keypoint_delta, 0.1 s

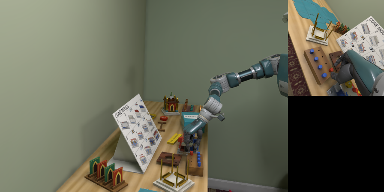R 250 533 1176, 0 100 0, -94 0 -33, 12, tips 15 28 124, 15 65 126, 6 44 74, -10 40 66, -22 39 59. Base. Camera 617, 1 24 97, 100 -3 0

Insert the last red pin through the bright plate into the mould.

R499513500505501503496501500t500500500i499500500m500500500r500500500l500500500 B500500500
